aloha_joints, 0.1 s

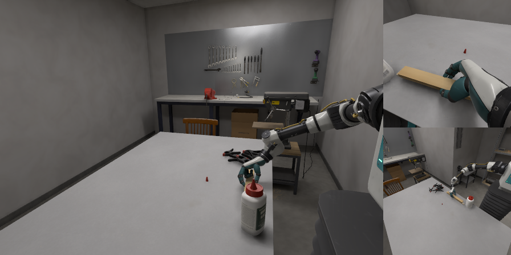R joints -24 74 82 134 -41 -35, 336 -482 37, -1 56 -83, 100 2 0, 29, tips 15 24 124, 24 68 125, 6 68 125, -10 42 56, -22 42 51. Torso joints 442. Camera 277 424 573, 33 -90 -28, -94 -34 -3
[-0.425, 1.294, 1.427, 2.341, -0.707, -0.616, 0.30, 0.015, 0.024, 0.124, 0.024, 0.068, 0.125, 0.006, 0.068, 0.125, -0.010, 0.042, 0.056, -0.022, 0.042, 0.051, 0.442]

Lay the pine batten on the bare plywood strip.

[-0.398, 1.259, 1.419, 2.285, -0.724, -0.593, 0.15, 0.018, 0.054, 0.114, 0.022, 0.053, 0.120, 0.005, 0.053, 0.119, -0.010, 0.042, 0.056, -0.022, 0.042, 0.051, 0.442]
